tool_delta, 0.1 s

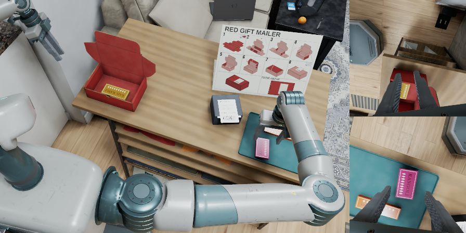R 391 1050 545, -1 100 0, -98 -1 17, 78. L -462 962 886, 32 94 -11, 1 12 99, 29. Base. Camera 2003, 2 85 52, 100 -3 0

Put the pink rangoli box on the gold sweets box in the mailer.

R501495526501500501500 L500501500 B500500500
